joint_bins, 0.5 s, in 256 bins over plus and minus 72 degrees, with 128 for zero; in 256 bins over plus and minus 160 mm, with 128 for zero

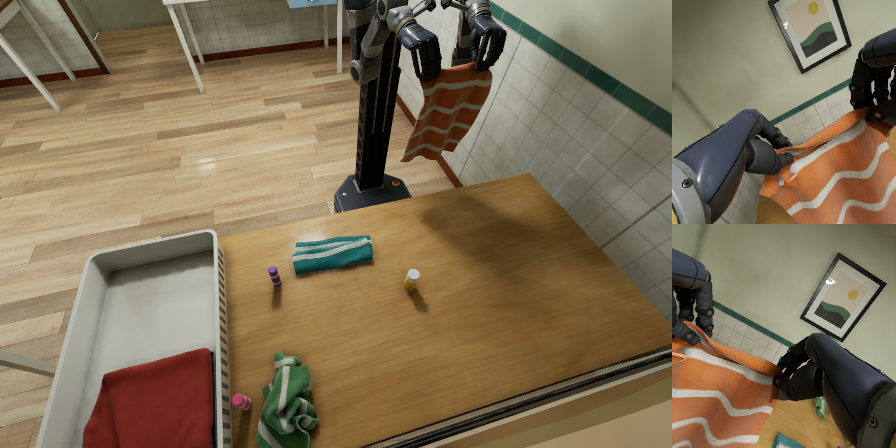R joints -46 13 31 135 -8 -75 8, 468 -98 1306, 52 21 -83, 85 0 53, 3, tips 18 38 124, 22 57 126, 4 54 126, -12 49 122, -27 51 110. L joints 5 18 -38 130 -15 -80 32, 469 46 1307, 51 -21 -83, -85 0 -53, 1, tips 14 -38 125, 21 -54 127, 5 -54 127, -12 -48 122, -28 -49 109. Torso joints 834. Base. Camera 1209 -578 1733, -58 15 -80, 27 96 -1

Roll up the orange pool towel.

128 128 128 128 128 128 128 0 128 128 128 128 128 128 128 128 128 128 128 128 128 128 128 128 128 128 128 128 128 128 0 128 128 128 128 128 128 128 128 128 128 128 128 128 128 128 128 128 128 128
